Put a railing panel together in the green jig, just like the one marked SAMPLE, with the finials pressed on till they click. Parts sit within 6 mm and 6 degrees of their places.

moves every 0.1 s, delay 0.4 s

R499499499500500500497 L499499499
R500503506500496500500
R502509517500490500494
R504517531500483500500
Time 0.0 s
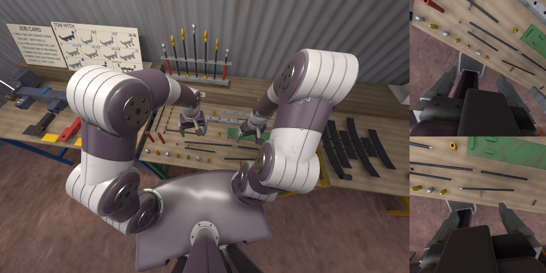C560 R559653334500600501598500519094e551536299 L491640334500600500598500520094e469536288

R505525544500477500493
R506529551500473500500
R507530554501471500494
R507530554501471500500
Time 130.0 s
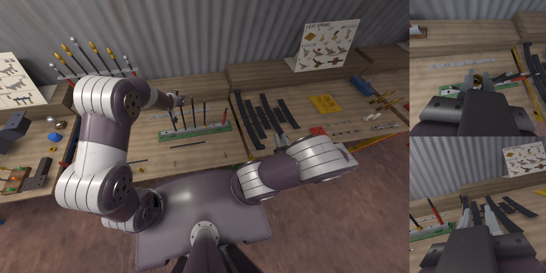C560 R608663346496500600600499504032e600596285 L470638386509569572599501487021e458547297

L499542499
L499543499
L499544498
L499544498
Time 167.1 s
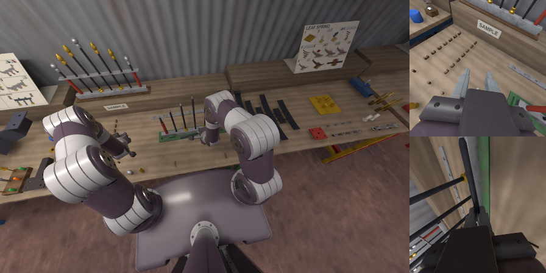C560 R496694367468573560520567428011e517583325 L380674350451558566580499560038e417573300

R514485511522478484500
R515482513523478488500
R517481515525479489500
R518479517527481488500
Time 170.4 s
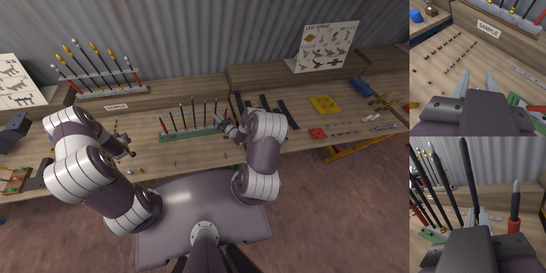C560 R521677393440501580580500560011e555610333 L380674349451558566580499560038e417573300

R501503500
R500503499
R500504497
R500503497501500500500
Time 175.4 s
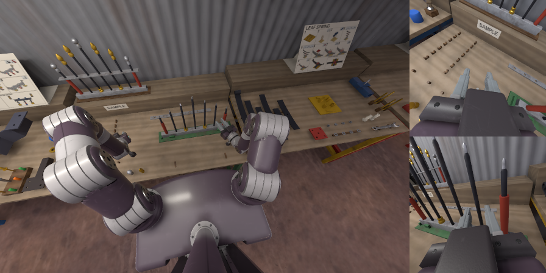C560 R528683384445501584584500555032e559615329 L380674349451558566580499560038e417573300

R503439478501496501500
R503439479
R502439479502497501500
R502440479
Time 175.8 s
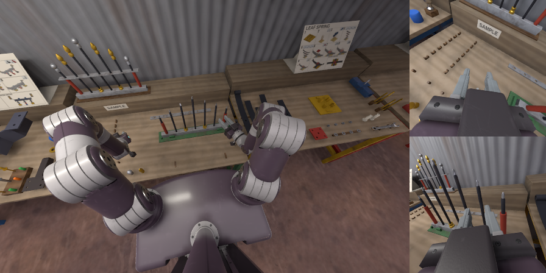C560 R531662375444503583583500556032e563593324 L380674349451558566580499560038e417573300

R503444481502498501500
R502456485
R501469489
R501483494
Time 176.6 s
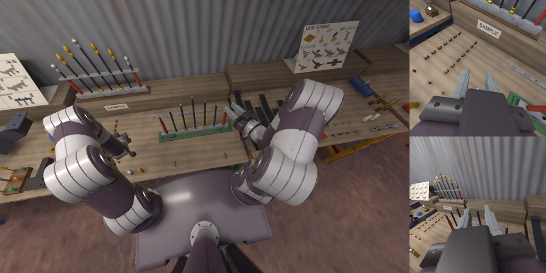C560 R533619360441501580580500559032e561552300 L380674350451558566580499560038e417573301

B507502500
B518506500
B531510500
B543514499
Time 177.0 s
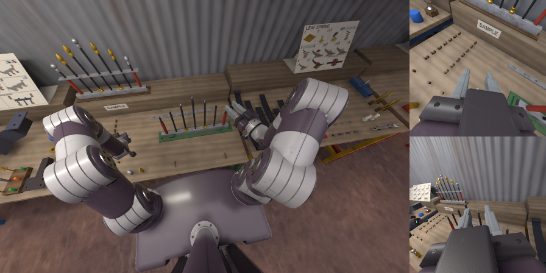C560 R533617359440501580580500560032e561551299 L380674350451558566580499560038e417573300

B552517499
B558518499
B561519499
B560519499
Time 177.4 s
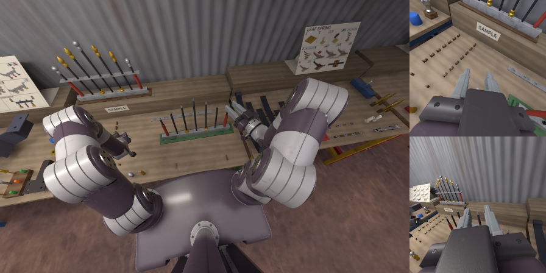C560 R532617360440500580580500560032e560551301 L380673351451557566580499560038e415573303

B556518499
B550516499
B540513500
B528509500
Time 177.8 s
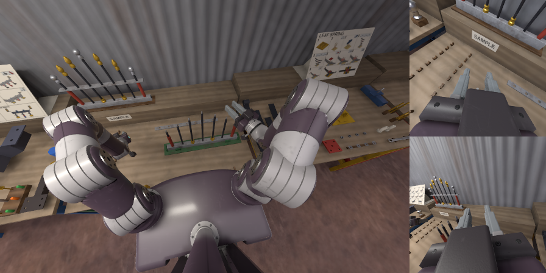C560 R533617359440500580580500560032e561551299 L380674350451558566580499560038e417573300

B515505500
hold
hold
hold
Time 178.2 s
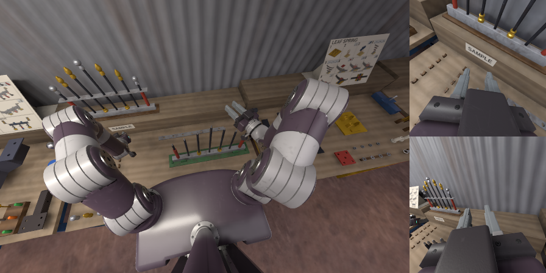C561 R533618359440501580580500560032e562551297 L381675349451558565580499560038e418573299

hold
hold
hold
hold
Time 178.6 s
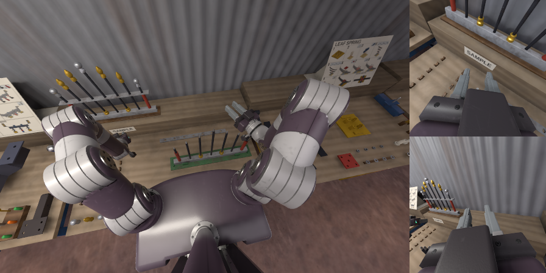C560 R533617358440500580580500560032e561551298 L380674349451558566580499560038e417573300

hold
R501500498
R500504499e500504500 L500504500e500505500
R500508500e500509500 L500508500e500509500
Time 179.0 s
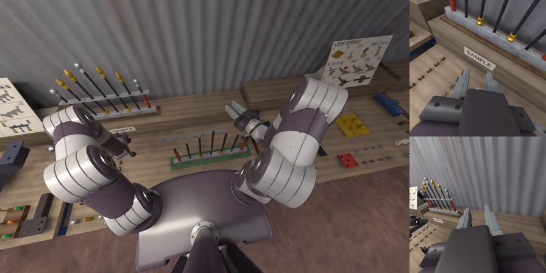C560 R533617359440500580580500560032e561551299 L380674350451558566580499560038e417573300

R500508500e500509499 L501509499e500509500
hold
R501500498
hold
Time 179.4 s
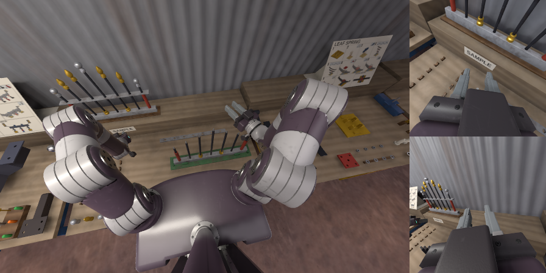C560 R533618359440500580580500560032e561551299 L380674350451557566580499560038e417573301

L500499499
hold
R500500500499501498500 L502501500499501499500
R501504501495505492500 L512507504495503497500
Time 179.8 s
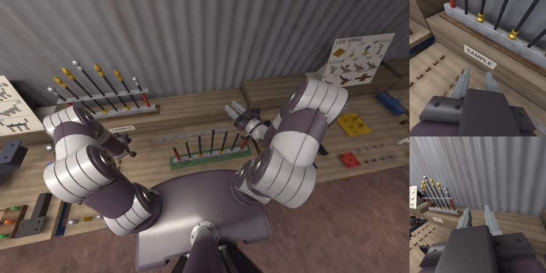C560 R533617359440500580580500560032e561551299 L380674350451558566580499560038e417573301

R502507501491508486500 L524514509489505493505
R503508501490509483500 L537521515482509489500
R504508501490508482500 L546527518477512487504
R504508501490507482500 L546527517476514488500
R504509502491506480500 L542523514478516492500
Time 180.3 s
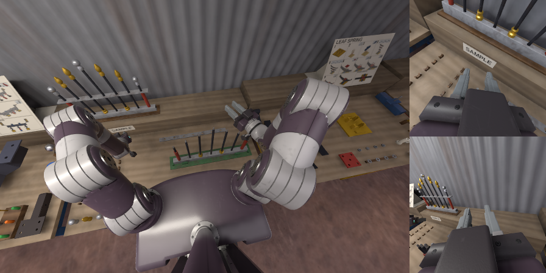C560 R533618360443506582582498558032e559549297 L382676351454560565581500558038e417573301

R504510502491506474500 L530515510482521499500
R505511502491506469500 L520510506486526504500
R506511501492505467500 L515507504487530506500
R505517503493501468505 L515507504488531506504
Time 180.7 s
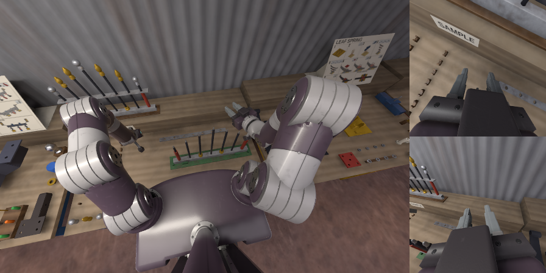C560 R534622361457530585586484549032e551540289 L399686358474583549589501545046e424573310

R503536511487494472500 L516508505489531506500
R502555520481488477504 L517508506489531506505e507509510
R502564524478485481500 L517508506489532505500
R503564523477483483504 L516508505489532504500
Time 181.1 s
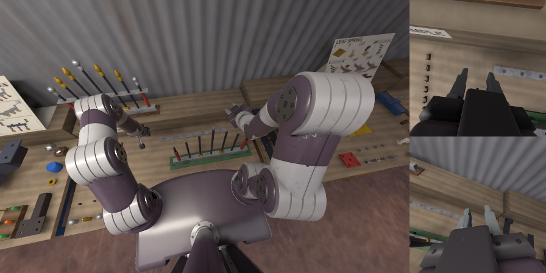C560 R536627362483553583577455545032e546534284 L409692361486593535599512509046e428575315

R503563521477481484500 L515507505490532503500
R503562521477480486503 L515507504491532502500
R503562521477479488500 L515507504491532501503
R503561522478479491504 L515507504491532501500
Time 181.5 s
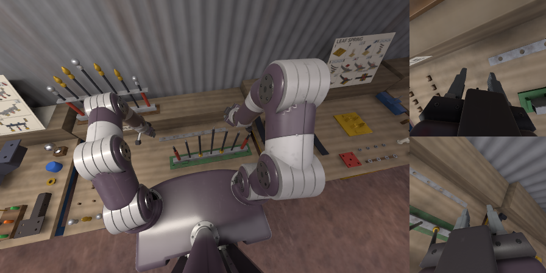C560 R537646370494575566550445567042e543541302 L415695363492597524591517461051e431577319

R503560521478478493500 L514507504492530501500
R503556520479479495500 L512506504493527500500
R503544515484484497500 L510504502494522499500
R503530510490489498500e500539522 L507502501496517499500e502507502
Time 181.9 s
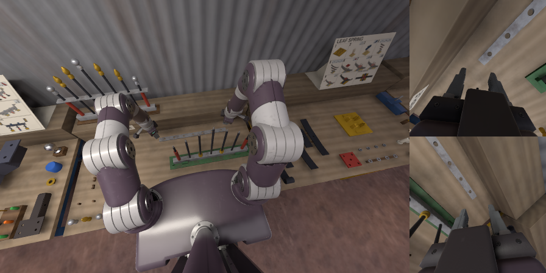C560 R537673379498594535517466593049e541558327 L422698365497599512562511422054e434582322

R502514505496494499500 L504501499498509499500
hold
hold
hold
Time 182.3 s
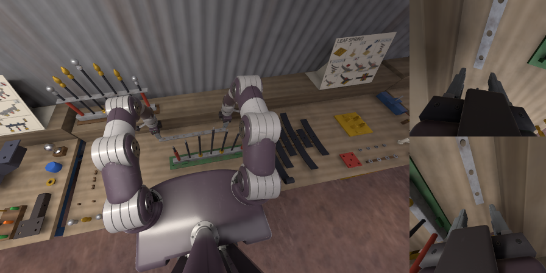C561 R538696387499600504487496599053e541583343 L427701367499600502526502404054e436587325

hold
hold
R501500499 L499499500
hold
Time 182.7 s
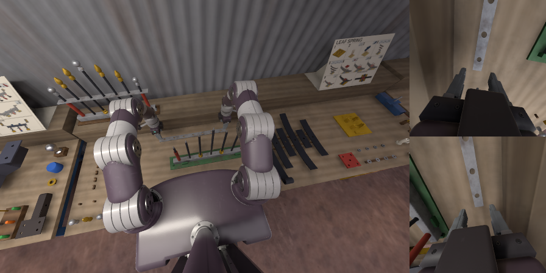C560 R538701389500600500481500598053e541589346 L428703367500600500518500402054e437590326

hold
R500500499 L500501499
R500508499 L500507498
R501517499 L499515498
R501524500 L499523498
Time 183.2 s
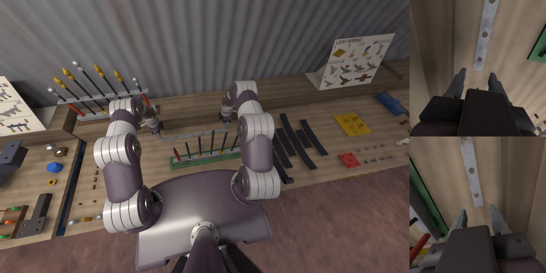C560 R538702389500600500482500598053e541589346 L428703367500600500519500402054e437591326

R501527500500500500500 L499527498
R501524500 L499524497
R501519499 L499519497501499501500
R501513499 L500514498
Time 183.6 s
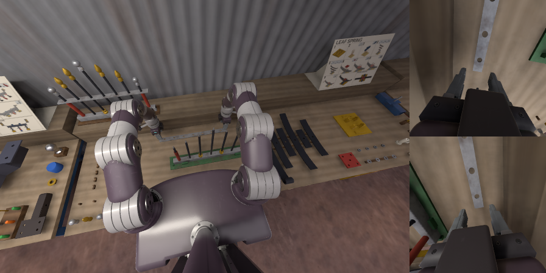C560 R538705389500600500482500598053e541592347 L428707367500600500519500402054e436594326

R501510499 L500510498
R500507500 L500507499
R500505499 L500505500
R500503499 L500504499
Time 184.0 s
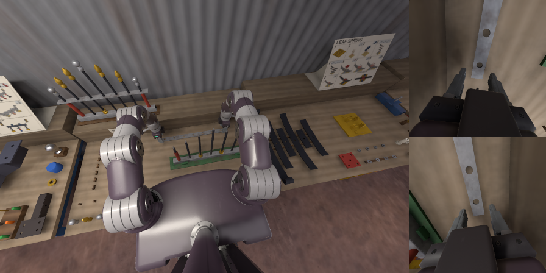C561 R539716389500600500482500598053e541602348 L427717366500600500519500402054e436603327

R500503499 L500502499
L500501499
hold
hold
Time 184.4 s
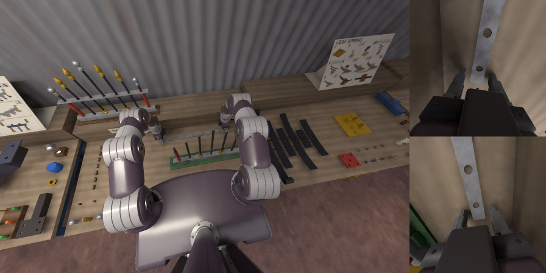C561 R539720389500600500482500598053e541606348 L427721366500600500519500402054e436606327

hold
hold
R499499499
hold
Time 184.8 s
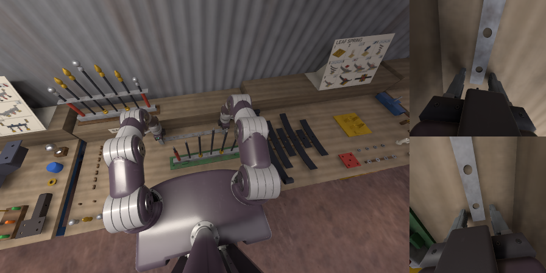C560 R539721389500600500482500598053e541607348 L427722366500600500519500402054e436607327

hold
hold
L500499500
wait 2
R500499499500500500460 L500499499500500500460
R500499499500500500460 L500499499500500500460
R500499499500500500460 L500499499500500500460
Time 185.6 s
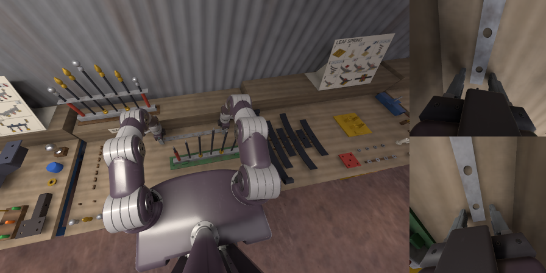C560 R539721389500600500482500598053e541607348 L427722367500600500519500402054e436607327

R500499499500500500490 L500499499500500500490
R500499499500500500490 L500499499500500500490
R500499499500500500490 L500499499500500500490
hold
